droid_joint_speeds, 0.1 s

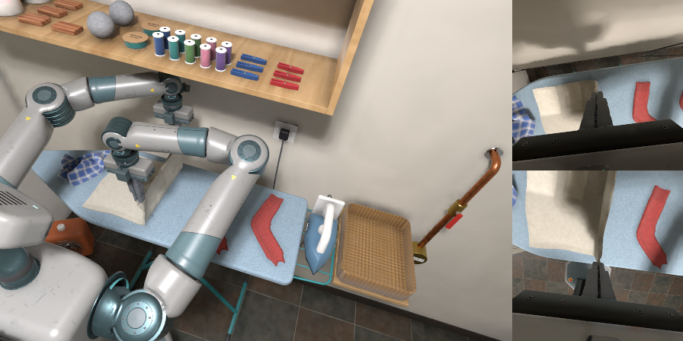R joints 112 19 -86 120 -66 92 -77, 417 -22 1034, 0 -5 -100, -1 -100 5, 3. L joints 111 5 -101 61 -66 90 -126, 696 -28 1036, 0 -5 -100, -1 -100 5, 2. Torso joints 611. Base. Camera -109 -448 1844, 69 9 -72, 25 -96 11

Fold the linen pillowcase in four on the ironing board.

[0.04, -0.54, -0.07, -0.51, 0.04, 0.07, 0.00, 0.97, 0.05, 0.46, -0.10, 0.33, 0.10, -0.14, -0.16, 0.98, 0.005, 0.000, 0.000, 0.00]
